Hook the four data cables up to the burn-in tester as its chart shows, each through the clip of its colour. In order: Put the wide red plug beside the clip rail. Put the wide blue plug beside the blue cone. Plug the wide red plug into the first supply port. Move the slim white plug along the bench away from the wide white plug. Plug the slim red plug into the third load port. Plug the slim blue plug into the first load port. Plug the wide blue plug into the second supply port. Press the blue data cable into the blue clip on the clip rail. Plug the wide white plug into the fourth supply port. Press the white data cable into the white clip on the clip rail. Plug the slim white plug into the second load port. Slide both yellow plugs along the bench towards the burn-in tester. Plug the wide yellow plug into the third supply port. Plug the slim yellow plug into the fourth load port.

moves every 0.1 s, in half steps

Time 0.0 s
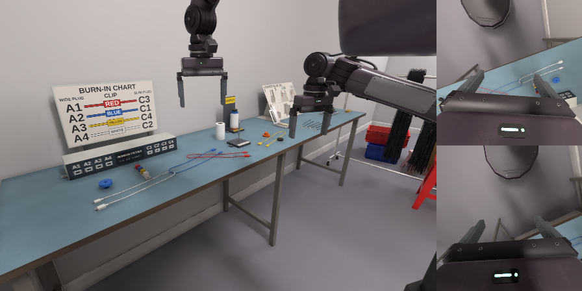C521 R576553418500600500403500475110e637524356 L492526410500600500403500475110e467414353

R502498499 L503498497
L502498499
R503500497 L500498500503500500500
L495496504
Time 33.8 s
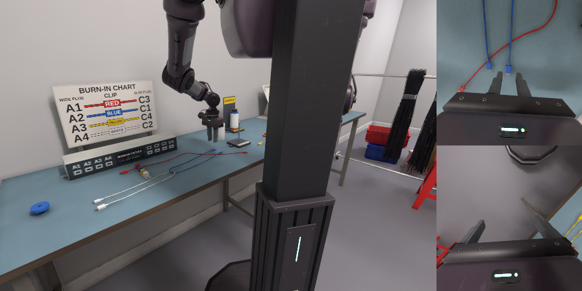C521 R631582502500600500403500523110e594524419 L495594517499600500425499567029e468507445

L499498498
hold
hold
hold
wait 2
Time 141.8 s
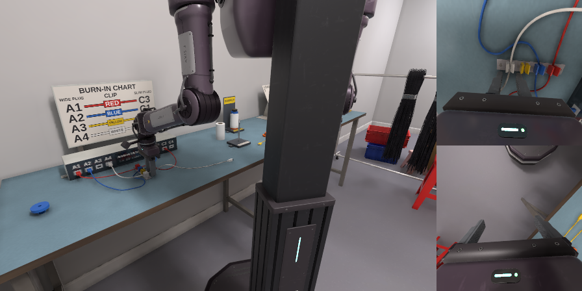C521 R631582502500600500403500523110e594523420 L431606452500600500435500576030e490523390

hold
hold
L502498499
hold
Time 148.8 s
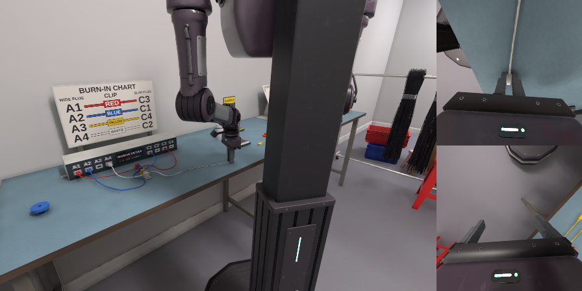C521 R631582502500600500403500523110e594523420 L517607481500600500462500592012e487524400

hold
hold
L497488500502498499500
L497466503502494499500
L486450511500480500500
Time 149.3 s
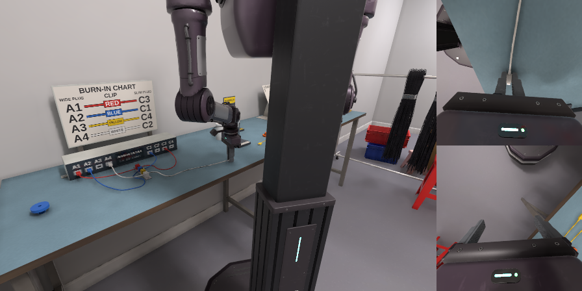C521 R631582502500600500403500523110e594523420 L517604481500600501460500592011e486523399

L470446527500462500500
L453456540500448500500
L439476549500438500500
L432490549500432500500
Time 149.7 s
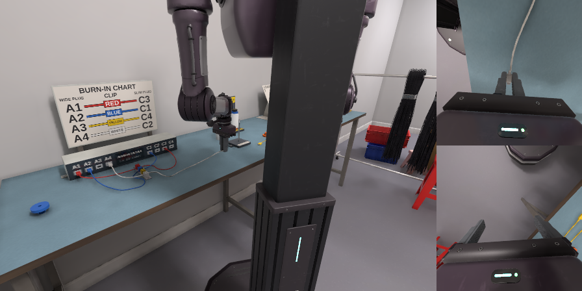C521 R631582502500600500403500523110e594523420 L507595489500600500429500571011e488524402

L432492549500430500500
L428492545500432500500
L422494537500432500500
L414494528501432502500
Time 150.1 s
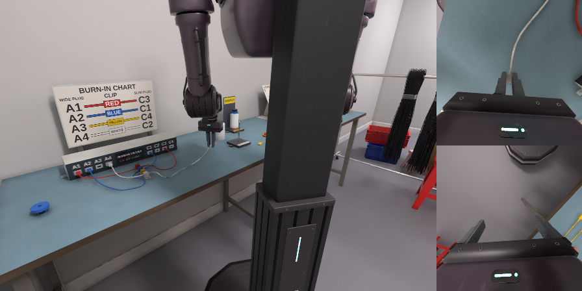C521 R631582502500600500403500523110e594523420 L491594499501600500403501525011e491523411

L409494517501432502500
L402494509501432502500
L401494505500432500500
L399496499500434500500
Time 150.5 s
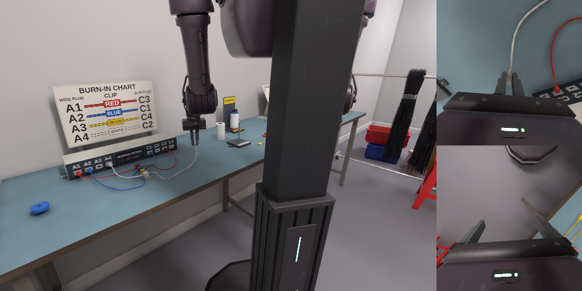C521 R631582502500600500403500523110e594523420 L470593502500600500404500473011e489522417

L399498489498440501500
L400500475498450501500
L402502461501462502500
L411506456501474502500
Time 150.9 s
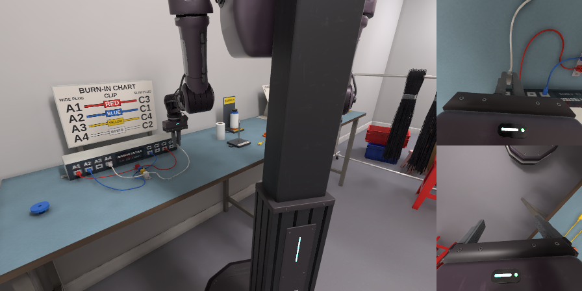C521 R631582502500600500403500523110e594523420 L448593498500600500421500438011e486521419

L422510463500484500500
L434518481
L447526501500504500500
L463526514501506502500
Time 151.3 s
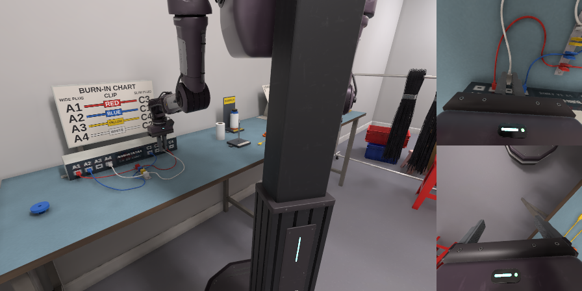C521 R631582502500600500403500523110e594523420 L433598494500600500425500434011e482520423

L478522515501504502500
L490512510
L495502504
L499498498
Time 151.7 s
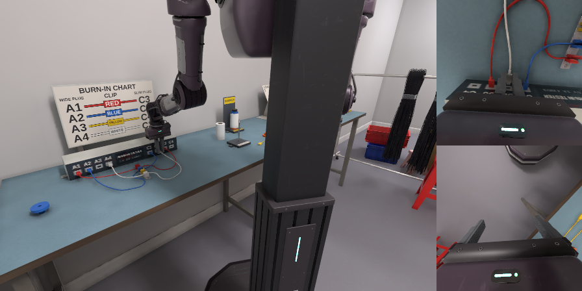C521 R631582502500600500403500523110e594523419 L430601496500600500424500435011e480519427

hold
hold
hold
L495500504
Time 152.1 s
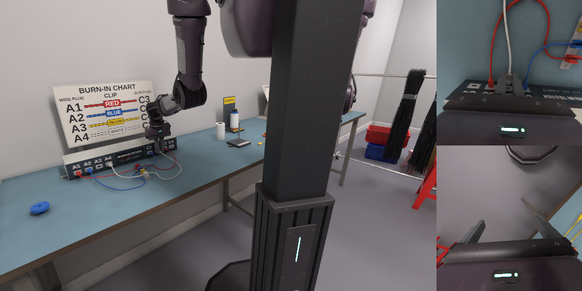C521 R631582502500600500403500523110e594523420 L430601496500600500424500435011e480519427

L492500509
L489500509
L491498508500500500500
L493498508
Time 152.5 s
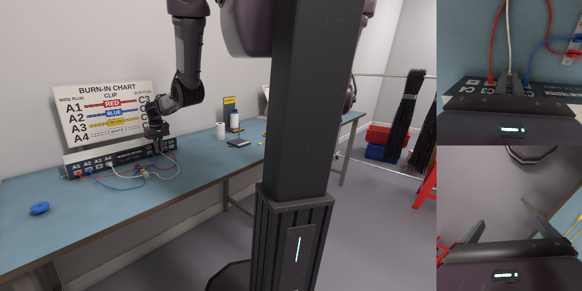C521 R631582502500600500403500523110e594523420 L428601498500600500424500435011e478518429

L490498510501500502500
L489500512
L484500515504502505500
L483500517
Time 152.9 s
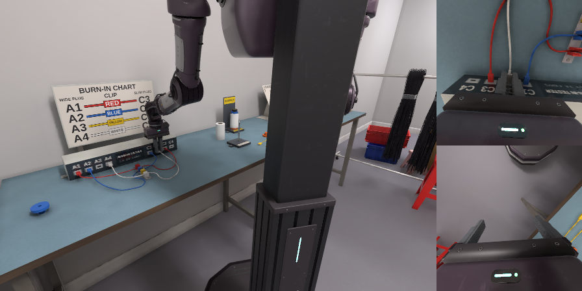C521 R631582502500600500403500523110e594523420 L427601500499600500424499435011e476517431

L481498518505500503500
L484498515
hold
hold
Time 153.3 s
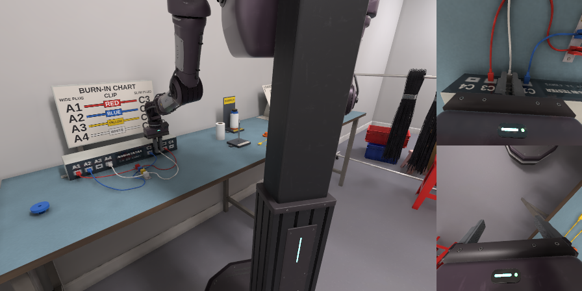C521 R631582502500600500403500523110e594523420 L427601500500600500424500435011e476516432

L491498508504500502500
L498498501501500502500
L500498497
L503500495500502500500
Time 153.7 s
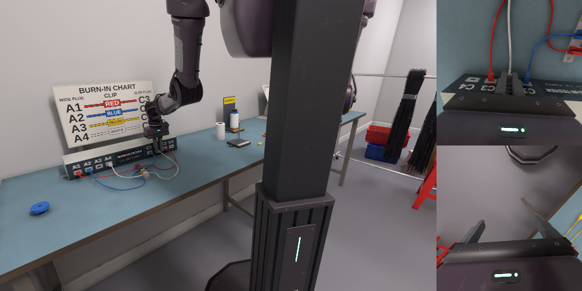C521 R631582502500600500403500523110e594523420 L427601500500600499424499435011e477517431

hold
hold
hold
hold
R500498497500500500466 L503498495500500500518
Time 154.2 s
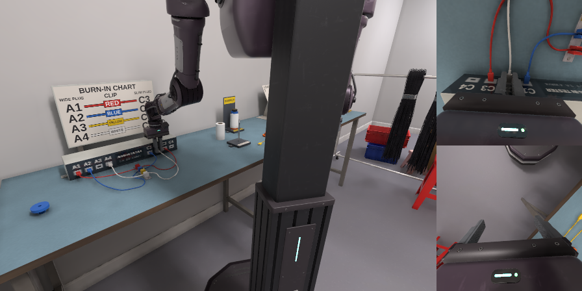C521 R631582502500600500403500523110e594523420 L427601500499600500424499435011e477517431

hold
hold
R502500499
R502500499 L502498499
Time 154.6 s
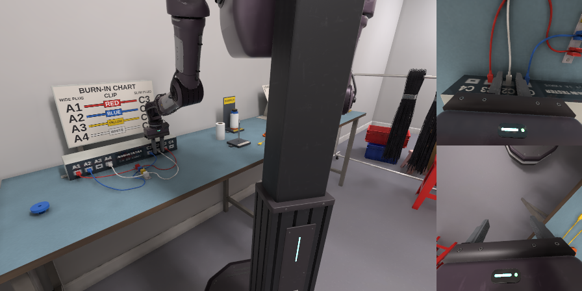C521 R631582502500600500403500523090e594523419 L428601499499600500424499435029e477518430

hold
R496500501 L498496501
R479502509502504499500 L499484498
R460504517502510499500 L500470497502498499500
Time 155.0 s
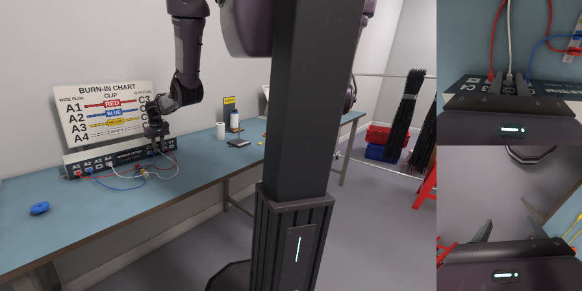C521 R629582503500600500403500524076e594523419 L428600499499600500424499435029e477518430

R437506527500514500500 L505456493500496497500
R418508535500516500500 L512448486499490498500
R409508540500518500500 L526458469500476500500
R407510544501520502500 L539474453500464500500
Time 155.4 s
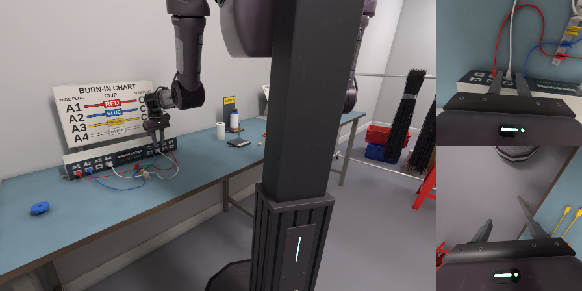C521 R612584511501600500407501536076e596523422 L430590496500600500430500428029e480520424

R407512544501520502500 L546486445500458500500
R409512543500518500500 L547490444500456500500
R407516544500516500500 L546492445500456500500e527508460
R407520544501516502500 L541494449499460498500e521504465
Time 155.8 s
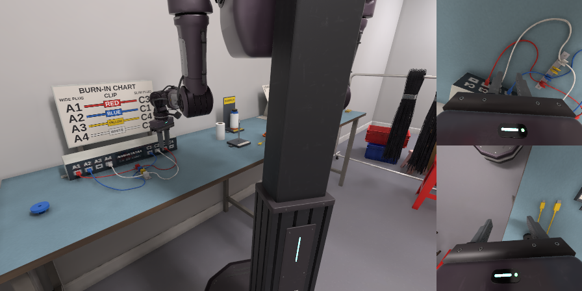C521 R592587521501600500413501549076e595523431 L441588484500600501457501410029e487523412

R413522542501514502500 L538494454499464498500
R420522541503510500500 L534496460499468498500
R432520534502508499500 L531496465500472500500
R443516528500508500500 L525496470500476500500
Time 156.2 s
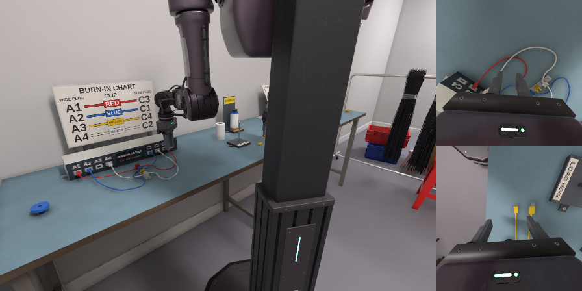C521 R576592529501600500417501556076e589521443 L447587477501600501479501402029e490523404

R453512522501506502500 L520496474500482500500
R465508518501504502500 L517496479500486500500
R482504507 L510498487500492500500
R496500501
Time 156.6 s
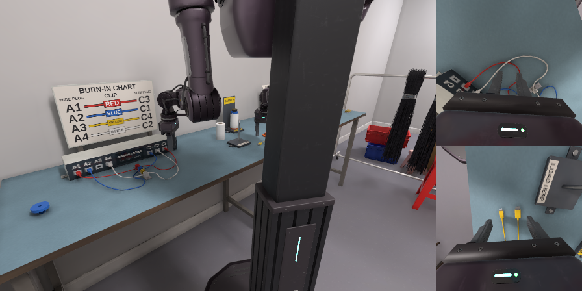C521 R566595534500600500420500559076e585518449 L451586472500600501492501400029e492523400

hold
L502498499
hold
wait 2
R502518499
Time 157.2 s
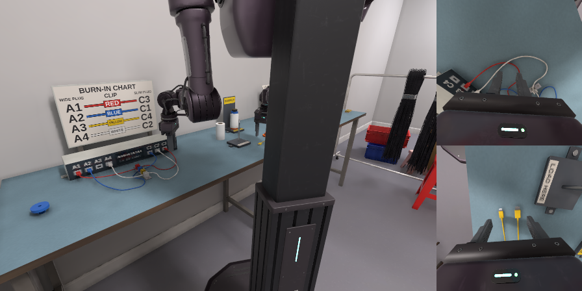C521 R566595534500600500419500559076e585518448 L451586472500600501492501400029e492523400

R500538500
R500544500
R500538503
R500530500
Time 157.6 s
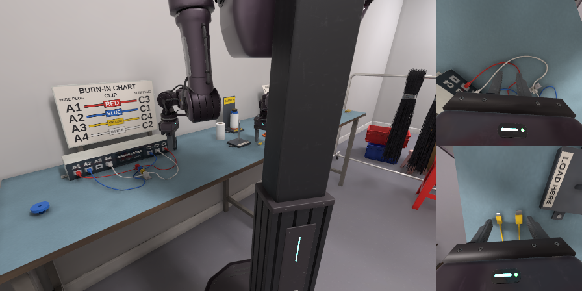C521 R566605535500600500419500559076e583517452 L451586472500600501492501400029e492523400

R500520497
R502510496
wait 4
R500498497500500500460
R500498497500500500460
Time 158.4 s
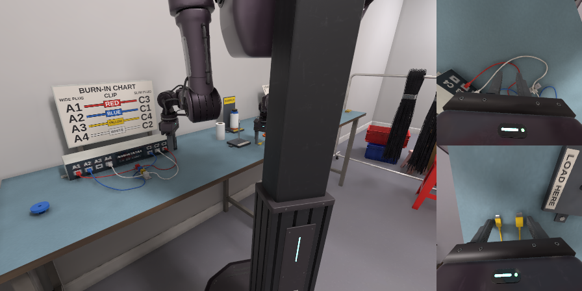C521 R566607534500600500419500559076e583516453 L451586472500600501492501400029e492523400

R502498499500500500460
hold
R502498499500500500460
R500498497501500502467
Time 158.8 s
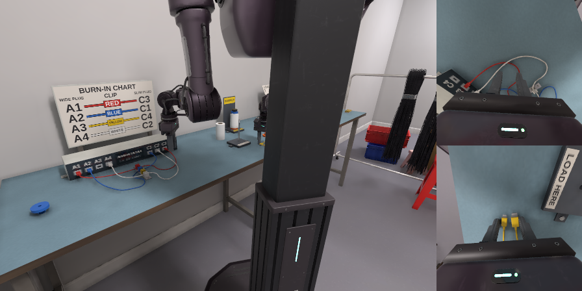C521 R566607535500600500419500559037e583516453 L451586472500600501492501400029e492523400

R500500497
R500500497500500500500
hold
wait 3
R502498499500500500507
